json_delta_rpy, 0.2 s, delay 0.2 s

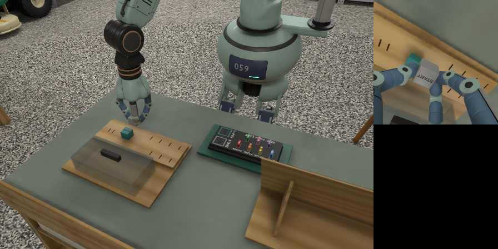R 498 -203 837, 1 -1 -100, 3 100 -1, 14, tips 0 -34 145, 4 3 146, -4 3 145. Base. Camera 1005 218 1354, -68 -35 -65, -43 90 -4

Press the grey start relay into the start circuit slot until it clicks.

{"arm": {"position": {"x": -10.7, "y": 48.4, "z": -0.3}, "rotation": {"roll": 0.4, "pitch": -0.1, "yaw": -0.1}, "grip": 0.34}}
